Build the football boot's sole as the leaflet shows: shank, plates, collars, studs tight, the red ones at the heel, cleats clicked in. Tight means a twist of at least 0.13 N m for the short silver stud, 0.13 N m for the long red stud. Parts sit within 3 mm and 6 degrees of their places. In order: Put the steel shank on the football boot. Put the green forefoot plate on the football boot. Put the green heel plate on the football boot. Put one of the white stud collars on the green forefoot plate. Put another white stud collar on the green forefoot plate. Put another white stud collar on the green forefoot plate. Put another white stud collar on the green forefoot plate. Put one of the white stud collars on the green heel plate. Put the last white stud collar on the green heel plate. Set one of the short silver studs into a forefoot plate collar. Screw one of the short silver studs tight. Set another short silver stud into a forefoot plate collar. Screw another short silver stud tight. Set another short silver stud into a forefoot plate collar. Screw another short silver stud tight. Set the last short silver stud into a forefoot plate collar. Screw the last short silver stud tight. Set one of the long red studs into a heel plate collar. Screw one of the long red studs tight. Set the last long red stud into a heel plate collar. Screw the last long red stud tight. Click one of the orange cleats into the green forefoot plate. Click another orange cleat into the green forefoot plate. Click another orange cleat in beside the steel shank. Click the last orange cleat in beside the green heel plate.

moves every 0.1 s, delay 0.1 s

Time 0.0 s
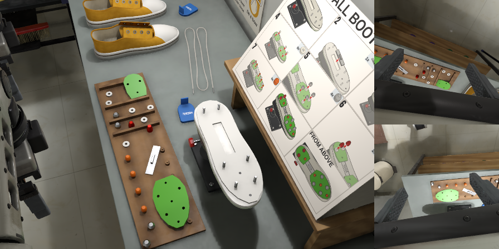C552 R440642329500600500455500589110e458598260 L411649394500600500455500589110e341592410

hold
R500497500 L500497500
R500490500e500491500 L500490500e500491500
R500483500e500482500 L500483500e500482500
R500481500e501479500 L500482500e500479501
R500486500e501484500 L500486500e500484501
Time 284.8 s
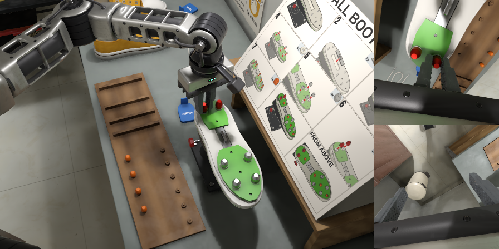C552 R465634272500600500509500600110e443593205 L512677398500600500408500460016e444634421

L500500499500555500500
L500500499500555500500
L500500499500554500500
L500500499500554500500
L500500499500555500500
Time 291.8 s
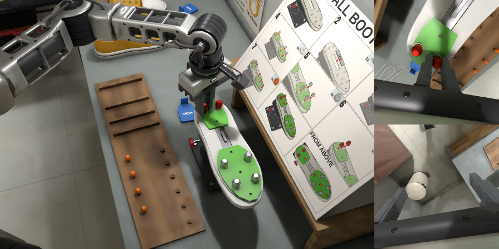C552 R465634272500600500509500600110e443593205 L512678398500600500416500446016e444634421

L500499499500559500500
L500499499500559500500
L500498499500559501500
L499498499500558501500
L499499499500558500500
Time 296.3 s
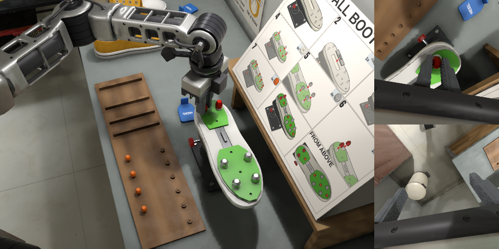C552 R465634272500600500509500600110e443593205 L512678398500600500558500581016e444634421

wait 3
L500500499
hold
hold
L500501499500512500500
L500501499500527500500
L500501499500542501500
L500501499500553500500e501497500
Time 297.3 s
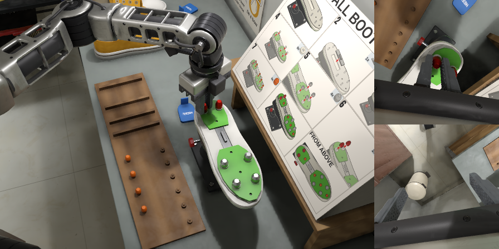C552 R465634272500600500509500600110e443593205 L512678398500600500579500562016e444634421

L500501499500558500500
L500501499500559500500
L500501499500559500500
L500501499500560500500
L500501499500560500500
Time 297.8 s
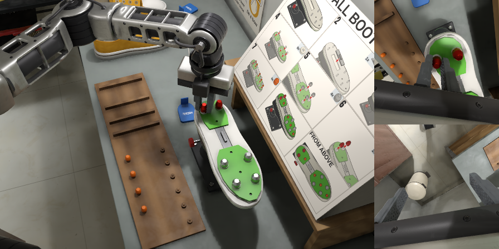C552 R465634272500600500509500600110e443593205 L512678398500600500591500458016e444633421

L499501499500559500500
L499501499500559500500
L499501499500559500500e500496501
L499501499500559500500
L499501499500559500500
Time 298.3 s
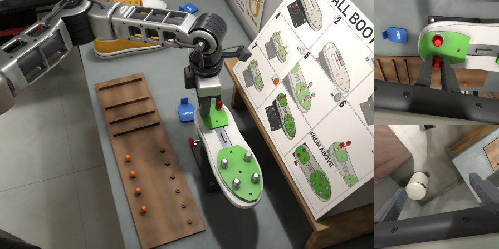C552 R465634272500600500509500600110e443593205 L512678398500600500502500400016e444633421

L499501499500560501500
L499501499501560501500
L499501500500559500500
L499501500500559500500
L499501500500559500500
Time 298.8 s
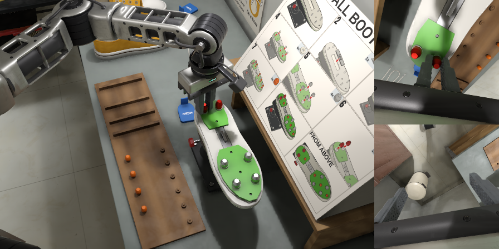C552 R465634272500600500509500600110e443593205 L512678398500600500411500455016e444633421

L500501500500559500500
L500501500500559500500
L500501500500558500500e501497500
L500501500500558500500
L500501500500559500500
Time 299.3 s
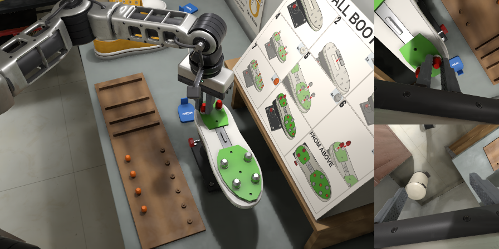C552 R465634272500600500509500600110e443593205 L512678398500600500421500561016e444633421

L500501500501559500500
L500501500501556500500
L500501499500546500500
L500500499500533500510
L500500499500518500507
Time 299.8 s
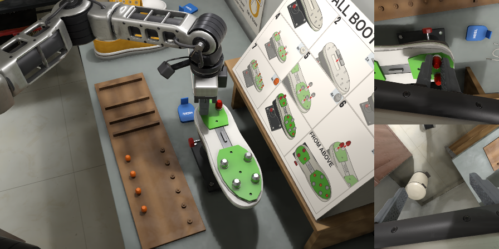C552 R465634272500600500509500600110e443593205 L512678398500600500507500600016e444633421

L500500500
hold
L500500501500498500500
L500500500500487500500
L500500500500474500500
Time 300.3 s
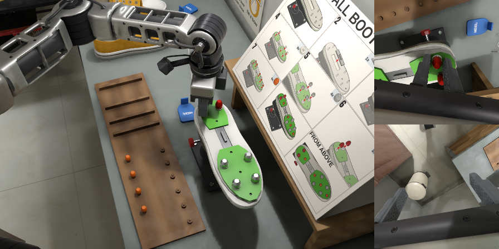C552 R465634272500600500509500600110e443593205 L512678398500600500514500599023e444633421

L500500500500459500500
L500500500500448500500e501498500
L500500500500443500500
L500500500500441500500
L500500500500441500500
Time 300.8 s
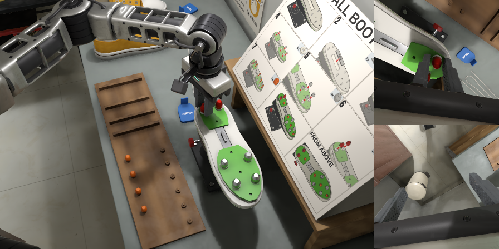C552 R465634272500600500509500600110e443593205 L512678398500600500431500573023e444633421

L500500500500442500500
L500500500500442500500
L500500500500442500500e499498501
L500500500500441500500
L500500500500441500500
